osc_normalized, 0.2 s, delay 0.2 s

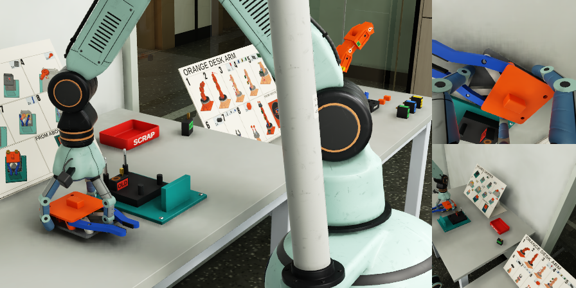R 379 182 873, 0 -1 -100, 100 0 0, 110, tips 0 -63 147, 54 31 147, -56 31 147. Base. Camera -450 970 1443, 52 -78 -35, -83 -56 1

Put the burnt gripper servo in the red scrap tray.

[0.000, 0.000, 0.000, 0.000, 0.000, 0.000, -0.90, 0.000, 0.009, 0.001, -0.006, 0.002, 0.001, 0.018, -0.004, 0.002, 0.000, 0.000, 0.000]
